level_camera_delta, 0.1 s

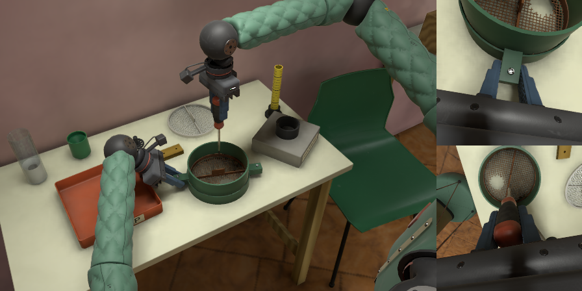R -3 673 848, 0 100 0, -59 0 81, 28. L -124 912 825, 69 71 13, 19 0 -98, 26. Camera 940, 0 68 73, 100 1 0

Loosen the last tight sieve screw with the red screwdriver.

R528499506500554500472 L500499500500499500474
